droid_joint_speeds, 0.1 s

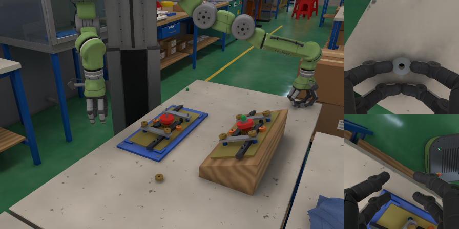R joints -5 -17 69 62 118 151 -51, 478 -161 99, 0 0 -100, -99 11 0, 34, tips 19 -25 147, 18 25 147, -18 26 147, -18 -25 147. L joints 65 48 16 16 29 -95 51, 325 731 -2, 0 0 -100, -5 -100 0, 21, tips 19 18 131, 18 -19 131, -18 -7 131, -18 6 131. Torso joints 711. Base. Camera 1471 -79 598, -88 16 -45, 18 98 0

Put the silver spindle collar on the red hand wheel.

[0.00, 0.00, 0.00, 0.00, 0.00, 0.00, 0.00, 0.72, 0.000, 0.000, 0.000, 0.000, 0.000, 0.000, 0.000, 0.000, 0.000, 0.000, 0.000, 0.000, 0.00, 0.00, 0.00, 0.00, 0.00, 0.00, 0.00, 0.96, 0.000, -0.030, -0.013, 0.000, 0.044, -0.023, 0.000, 0.042, -0.027, 0.000, -0.042, -0.027, 0.000, 0.000, 0.000, 0.00]
